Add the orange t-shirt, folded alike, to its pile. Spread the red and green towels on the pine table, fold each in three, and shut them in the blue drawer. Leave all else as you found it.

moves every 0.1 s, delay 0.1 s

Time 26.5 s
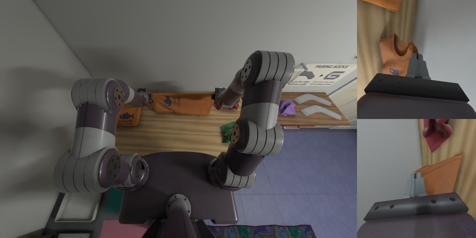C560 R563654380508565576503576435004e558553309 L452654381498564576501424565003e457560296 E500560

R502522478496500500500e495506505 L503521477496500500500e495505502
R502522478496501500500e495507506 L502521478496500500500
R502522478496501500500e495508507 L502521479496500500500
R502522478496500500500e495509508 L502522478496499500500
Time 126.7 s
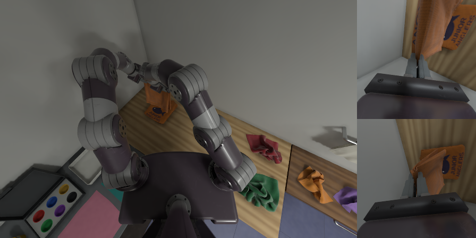C560 R482644380525588540454547425010e510563306 L448644400525588540454547425008e446560314 E500560

L501500498
hold
hold
hold
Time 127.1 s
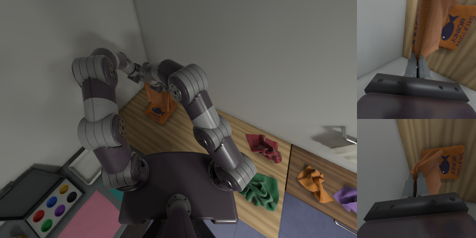C560 R481644380524588540454547425010e509563307 L448644401525588540454547425008e446561315 E500560

hold
hold
hold
hold
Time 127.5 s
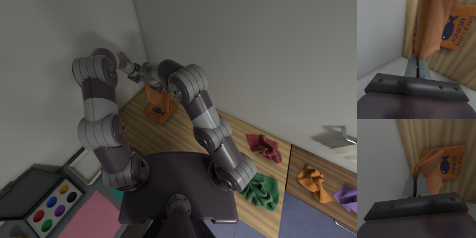C560 R481644380524588540454547425010e509563307 L448644401525588540454547425008e446560315 E500560

hold
hold
hold
hold
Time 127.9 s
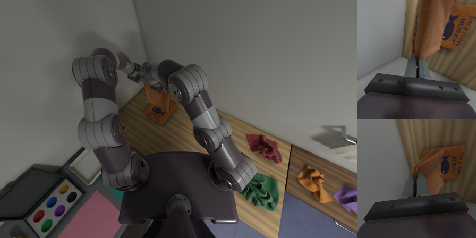C560 R481644380524588540454547425010e509563307 L448644401525588540454547425008e446561315 E500560

hold
hold
hold
hold
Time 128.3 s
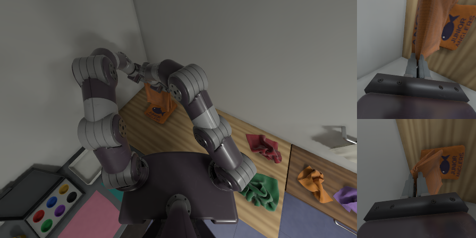C560 R481644380524588540454547425010e509563307 L448644401525588540454547425008e446561315 E500560

hold
hold
hold
hold
